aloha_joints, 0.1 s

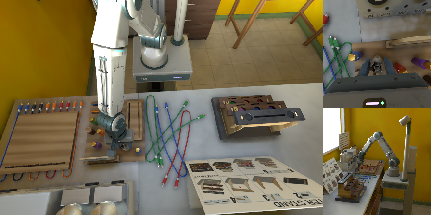R joints 19 32 -1 112 14 23 -32, 561 -156 60, 26 0 -97, 1 -100 0, 40. Torso joints 501. Base. Camera 669 1 740, -40 3 -92, 6 100 1
[0.329, 0.553, -0.012, 1.954, 0.243, 0.395, -0.560, 0.36, 0.501, 0.000, 0.000, 0.000]

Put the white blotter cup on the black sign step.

[0.329, 0.552, -0.013, 1.954, 0.243, 0.396, -0.560, 0.00, 0.501, 0.000, 0.000, 0.000]
